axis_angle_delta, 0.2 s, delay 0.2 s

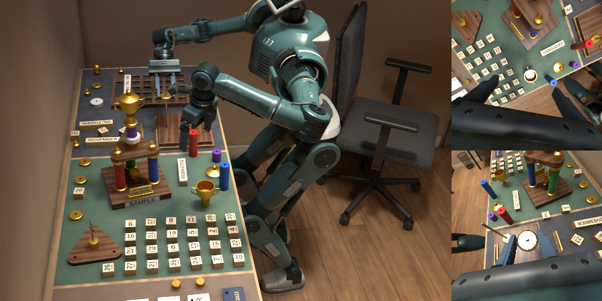R 458 -3 171, 0 71 -71, 100 0 0, 40. L 393 407 276, 11 -9 -99, -65 -76 0, 110. Base. Camera 525 1690 1202, -14 -79 -60, -99 14 4

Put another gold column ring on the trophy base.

right position: 0.0 0.0 -1.3; gripper: 3.0
base: 0.0 0.0 0.0
